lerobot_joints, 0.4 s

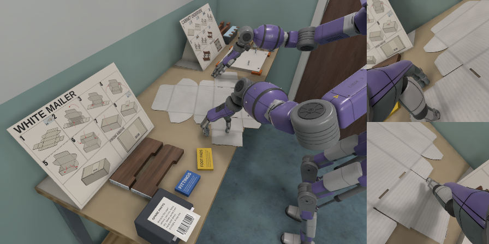R joints 71 29 -40 67 46 -75 1, 593 -228 820, -28 -9 -96, 91 30 -30, 28, tips 56 104 74, 26 140 101, 4 154 101, -17 145 97. L joints 77 54 -76 104 34 -69 77, 514 240 818, -9 -3 -100, -94 -31 10, 62, tips 15 -8 125, 21 -85 125, 4 -85 125, -12 -86 122. Torso joints 445. Base. Camera 318 951 1455, 34 -69 -63, -90 -44 -1
{"right_j1.pos": 70.8, "right_j2.pos": 29.4, "right_j3.pos": -39.6, "right_j4.pos": 67.4, "right_j5.pos": 46.2, "right_j6.pos": -75.1, "right_j7.pos": 1.0, "right_grip.pos": 30, "right_thumb_x.pos": 56.0, "right_thumb_y.pos": 103.8, "right_thumb_z.pos": 74.4, "right_index_x.pos": 26.3, "right_index_y.pos": 140.4, "right_index_z.pos": 100.8, "right_middle_x.pos": 4.0, "right_middle_y.pos": 153.9, "right_middle_z.pos": 101.3, "right_ring_x.pos": -17.5, "right_ring_y.pos": 144.6, "right_ring_z.pos": 97.1, "left_j1.pos": 77.1, "left_j2.pos": 53.7, "left_j3.pos": -76.4, "left_j4.pos": 104.1, "left_j5.pos": 33.5, "left_j6.pos": -69.4, "left_j7.pos": 77.5, "left_grip.pos": 65, "left_thumb_x.pos": 15.2, "left_thumb_y.pos": -8.1, "left_thumb_z.pos": 124.6, "left_index_x.pos": 20.7, "left_index_y.pos": -85.3, "left_index_z.pos": 125.5, "left_middle_x.pos": 4.0, "left_middle_y.pos": -85.2, "left_middle_z.pos": 125.2, "left_ring_x.pos": -12.4, "left_ring_y.pos": -86.1, "left_ring_z.pos": 121.6, "t1.pos": 444.8, "forward.pos": 0.0, "left.pos": 0.0, "turn_left.pos": 0.0}

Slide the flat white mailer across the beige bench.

{"right_j1.pos": 67.1, "right_j2.pos": 32.1, "right_j3.pos": -38.9, "right_j4.pos": 75.0, "right_j5.pos": 45.4, "right_j6.pos": -77.6, "right_j7.pos": 6.8, "right_grip.pos": 29, "right_thumb_x.pos": 56.0, "right_thumb_y.pos": 104.2, "right_thumb_z.pos": 74.5, "right_index_x.pos": 26.6, "right_index_y.pos": 143.6, "right_index_z.pos": 96.6, "right_middle_x.pos": 4.0, "right_middle_y.pos": 153.3, "right_middle_z.pos": 102.0, "right_ring_x.pos": -17.4, "right_ring_y.pos": 144.6, "right_ring_z.pos": 97.1, "left_j1.pos": 77.0, "left_j2.pos": 54.5, "left_j3.pos": -76.6, "left_j4.pos": 104.6, "left_j5.pos": 34.3, "left_j6.pos": -67.6, "left_j7.pos": 75.2, "left_grip.pos": 65, "left_thumb_x.pos": 15.3, "left_thumb_y.pos": -7.9, "left_thumb_z.pos": 124.5, "left_index_x.pos": 20.9, "left_index_y.pos": -85.7, "left_index_z.pos": 125.6, "left_middle_x.pos": 4.1, "left_middle_y.pos": -85.4, "left_middle_z.pos": 125.3, "left_ring_x.pos": -12.4, "left_ring_y.pos": -86.4, "left_ring_z.pos": 121.6, "t1.pos": 444.3, "forward.pos": -0.1, "left.pos": 0.0, "turn_left.pos": 0.0}
